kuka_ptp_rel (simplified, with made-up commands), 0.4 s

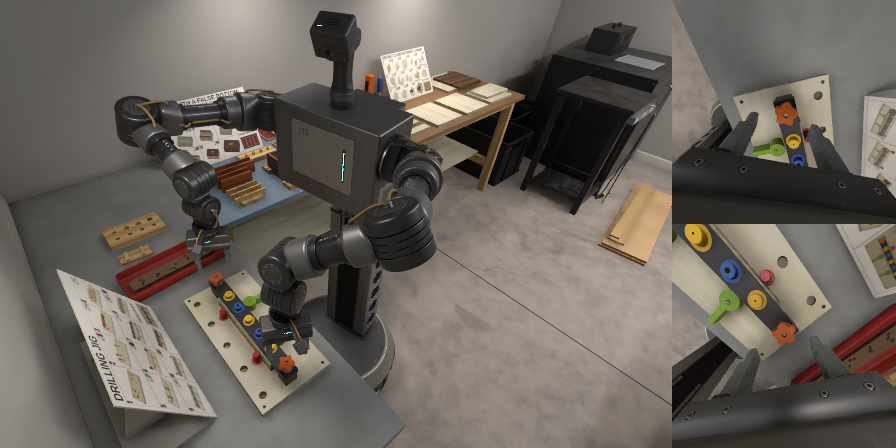R joints 100 21 -112 119 -69 -1 136, 437 -146 140, 1 0 -100, 77 -63 0, 70. L joints 107 24 -127 106 -58 7 -139, 512 213 138, 1 0 -100, 79 -62 0, 70. Torso joints 790. Base. Camera 867 587 948, -63 -45 -63, -61 79 4

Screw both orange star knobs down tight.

R: PTP_REL {A1 5.95, A2 3.39, A3 1.10, A4 8.64, A5 -0.50, A6 3.65, A7 5.03}
L: PTP_REL {A1 5.60, A2 5.58, A3 0.54, A4 5.45, A5 -2.44, A6 2.71, A7 -0.84}
